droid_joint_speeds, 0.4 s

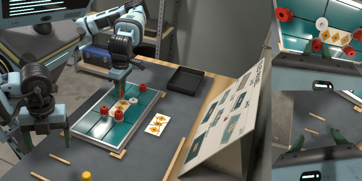R joints 155 66 -102 113 109 -101 102, 442 -345 122, 0 0 -100, 82 58 1, 90. L joints 147 23 -102 107 -69 82 82, 450 56 63, 0 0 -100, 2 -100 0, 29. Torso joints 326. Base. Camera 874 -726 666, -35 76 -55, 90 44 4

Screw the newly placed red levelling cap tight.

[-0.01, 0.00, 0.00, 0.00, 0.00, 0.01, 0.00, 0.18, -0.21, 0.04, 0.22, 0.00, -0.14, 0.18, -2.19, 1.00, 0.003, 0.000, 0.000, 0.000]
